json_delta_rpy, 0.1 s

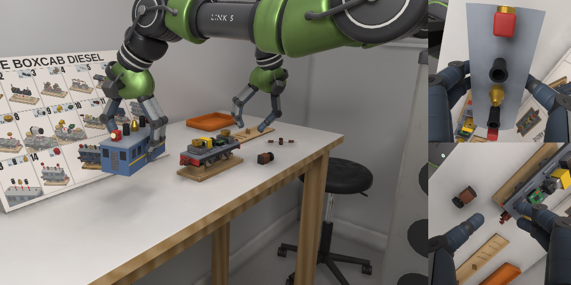R 318 -70 104, 24 19 -95, 57 77 30, 42, tips 0 -29 145, 12 29 146, -12 30 146. L 370 253 124, -3 -1 -100, 94 33 -3, 49, tips 0 32 144, 12 -34 147, -12 -34 146. Base. Camera -166 697 351, 58 -75 -31, -79 -62 2

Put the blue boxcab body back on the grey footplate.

{"right": {"position": {"x": -2.3, "y": -3.2, "z": -2.8}, "rotation": {"roll": -2.7, "pitch": 1.3, "yaw": 10.4}, "grip": 0.22, "thumb": {"thumb_x": 0.0, "thumb_y": 11.8, "thumb_z": -2.8}, "index": {"index_x": 0.0, "index_y": -8.9, "index_z": -1.8}, "middle": {"middle_x": 0.0, "middle_y": -8.8, "middle_z": -1.8}}, "left": {"position": {"x": 0.2, "y": -14.4, "z": 2.0}, "rotation": {"roll": 0.0, "pitch": 0.0, "yaw": -1.0}, "grip": 0.27}}
